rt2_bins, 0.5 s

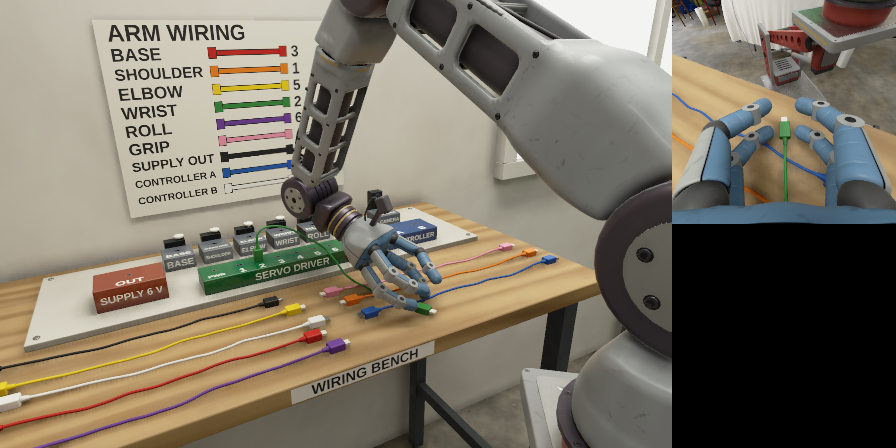R 518 -295 39, -80 33 -50, 38 92 0, 25, tips 18 -21 147, 18 20 147, -18 20 146, -18 -21 147. Camera 481 345 376, 24 -91 -34, -97 -24 -4

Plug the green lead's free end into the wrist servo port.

0 128 128 120 127 127 128 209 128 130 128 128 126 128 128 126 128 128 130 128
